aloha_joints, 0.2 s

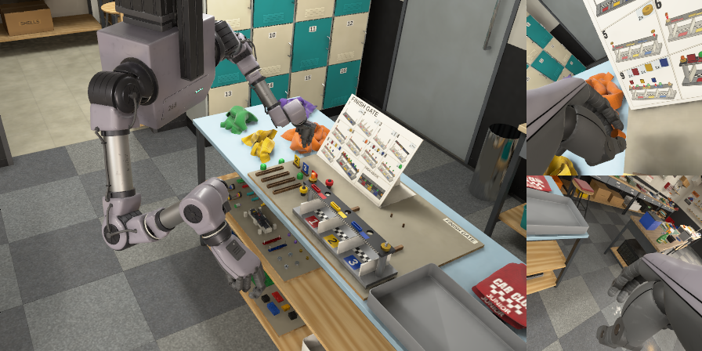R joints 9 18 125 16 -96 10, 480 -329 324, 0 0 -100, 100 0 0, 43, tips 15 18 124, 23 76 125, 5 76 125, -11 40 65, -27 38 59. L joints -49 59 96 9 -58 126, 178 661 106, 0 0 -100, -1 -100 0, 7, tips 15 -35 124, 21 -58 125, 5 -56 125, -12 -43 56, -28 -40 51. Torso joints 783. Base. Camera 902 -1044 1203, -39 73 -57, 87 50 4
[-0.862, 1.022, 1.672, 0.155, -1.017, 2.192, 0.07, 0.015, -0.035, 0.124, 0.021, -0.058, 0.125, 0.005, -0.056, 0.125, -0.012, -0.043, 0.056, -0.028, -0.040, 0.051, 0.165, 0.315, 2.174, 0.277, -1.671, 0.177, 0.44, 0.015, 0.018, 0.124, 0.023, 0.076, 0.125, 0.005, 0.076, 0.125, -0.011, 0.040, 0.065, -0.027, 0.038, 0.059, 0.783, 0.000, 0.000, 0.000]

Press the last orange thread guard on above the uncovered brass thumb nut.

[-0.866, 1.027, 1.672, 0.154, -1.016, 2.198, 0.00, 0.017, -0.057, 0.115, 0.020, -0.046, 0.120, 0.005, -0.045, 0.120, -0.012, -0.043, 0.056, -0.027, -0.040, 0.051, 0.163, 0.312, 2.175, 0.277, -1.672, 0.177, 0.44, 0.015, 0.018, 0.124, 0.023, 0.076, 0.125, 0.005, 0.076, 0.125, -0.012, 0.040, 0.065, -0.027, 0.038, 0.059, 0.783, 0.011, -0.043, -0.005]
